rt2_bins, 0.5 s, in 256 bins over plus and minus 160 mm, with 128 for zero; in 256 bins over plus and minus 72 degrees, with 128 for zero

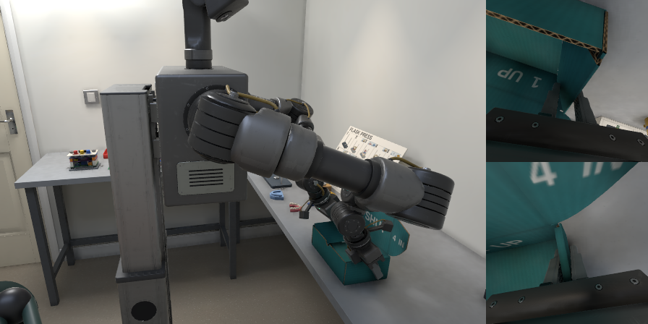R 526 -107 28, 51 -1 -86, 4 -100 3, 13. L 519 97 57, 56 -10 -82, -2 99 -14, 25. Base. Camera 0 -820 624, 18 93 -32, 98 -19 0

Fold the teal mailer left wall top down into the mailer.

0 128 128 128 128 128 128 224 128 132 117 143 129 128 212 128 128 128
